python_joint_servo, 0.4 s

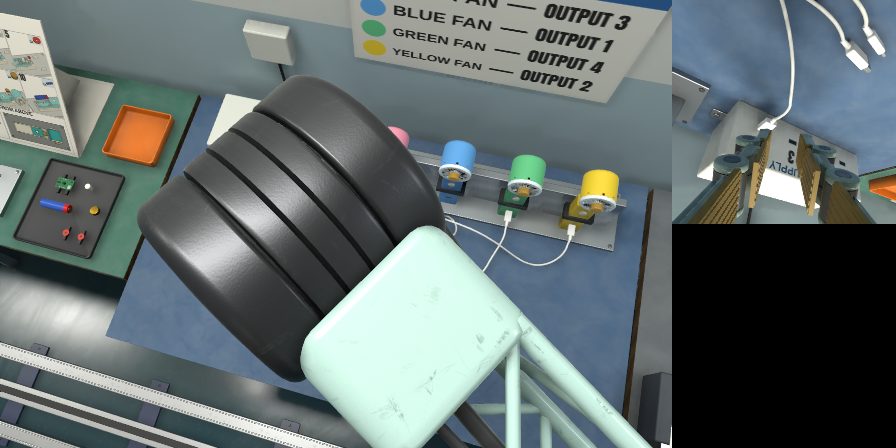R joints 34 68 105 36 -41 -7, 732 -621 88, 30 -66 -69, 90 43 -1, 30. Torso joints 352. Base. Camera 480 -255 1060, 15 -31 -94, -97 -21 -9
arm.servo_j([0.586, 1.187, 1.835, 0.628, -0.713, -0.115])
arm.gripper.move(0.030)
torso.move(0.352)
base.move(0.000, 0.000, 0.000)

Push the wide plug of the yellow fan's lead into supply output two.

arm.servo_j([0.658, 1.171, 1.932, 0.178, -0.767, -0.013])
arm.gripper.move(0.027)
